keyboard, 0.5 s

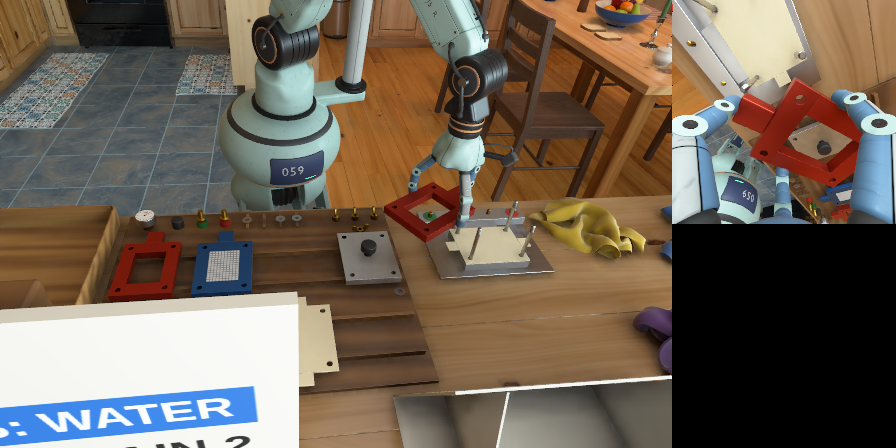R 245 533 745, 0 100 1, -77 1 -63, 114, tips 0 -60 148, 60 31 147, -60 31 147. Base. Camera 681, 3 63 77, 100 -5 0

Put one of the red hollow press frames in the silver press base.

> d103 w6 e20 x15 index -1 1 0
